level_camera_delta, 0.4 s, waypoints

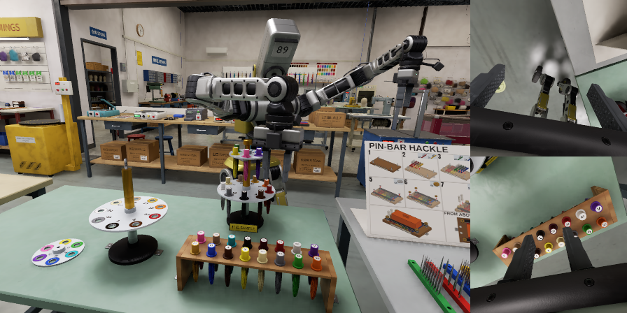R 106 205 593, 0 100 0, 90 0 -44, 38. L 641 37 972, 0 100 0, -70 0 -72, 110. Base. Camera 477, 1 26 97, 100 -2 0

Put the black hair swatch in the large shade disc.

R471535479508407500492 B500500500
